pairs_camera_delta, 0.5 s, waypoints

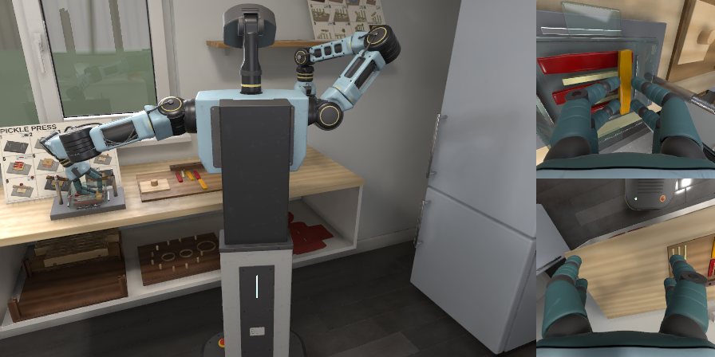R 138 -245 1484, -1 93 38, -100 3 -9, 112, tips 19 -66 131, 19 66 131, -19 66 131, -19 -66 131. L -650 45 1436, 42 75 50, 83 -55 13, 13, tips 19 14 131, 19 -15 131, -19 -15 131, -19 14 131. Base. Camera 656, 1 -92 -38

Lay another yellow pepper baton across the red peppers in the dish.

R: position x=+0 y=+0 z=+0 | L: position x=-21 y=-31 z=-23 rotation rx=-8.5 ry=-8.0 rz=+19.2 grip=+11 thumb thumb_x=+0 thumb_y=+6 thumb_z=+0 index index_x=+0 index_y=-6 index_z=+0 middle middle_x=+0 middle_y=-6 middle_z=+0 ring ring_x=+0 ring_y=+6 ring_z=+0 | base forward=+0 left=+0 turn_left=+0.0
